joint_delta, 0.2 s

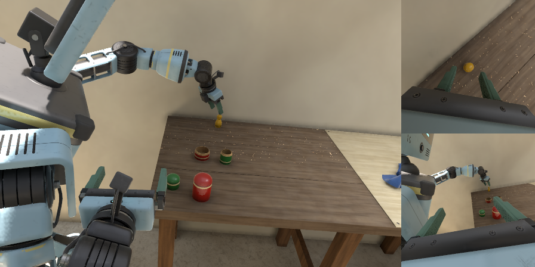R joints 26 37 64 143 -45 83 -20, 266 -296 286, 41 91 -7, 91 -41 6, 110. L joints 132 24 -114 53 91 -60 -138, 768 277 96, 46 9 -89, 19 -98 -1, 52. Torso joints 354. Base. Camera 179 -729 647, 40 76 -51, 91 -41 10

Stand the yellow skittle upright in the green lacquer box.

L499502501502500501498500 B500500500
